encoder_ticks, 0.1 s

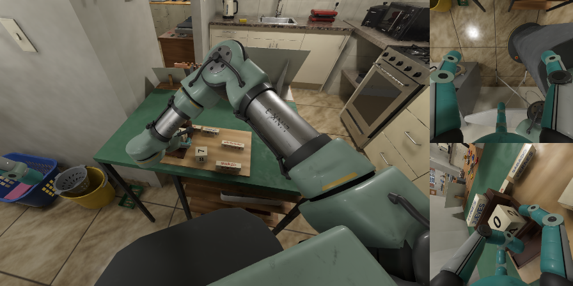R joints 105 -5 -129 98 -158 109 107, 590 -44 85, 73 -42 -54, -45 28 -84, 61, tips 0 28 102, 38 21 147, -39 22 147. L joints -11 132 47 125 -73 105 -67, 288 254 342, 0 0 -100, 0 -100 0, 142, tips 0 82 147, 71 -41 147, -71 -41 147. Torso joints 344. Base. Head -19 47. Camera 101 -24 529, 64 -23 -73, -33 -94 0
3237,1992,579,3162,248,3289,3263,61,0,28,102,38,21,147,-39,22,147,1919,3551,2585,3469,1216,3248,1283,142,0,82,147,71,-41,147,-71,-41,147,344,0,0,2048,1829,2579

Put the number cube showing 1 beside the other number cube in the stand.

3244,1994,583,3166,252,3290,3259,62,0,29,102,39,22,147,-39,22,147,1919,3551,2585,3469,1216,3248,1283,142,0,82,147,71,-41,147,-71,-41,147,344,0,0,2048,1830,2579
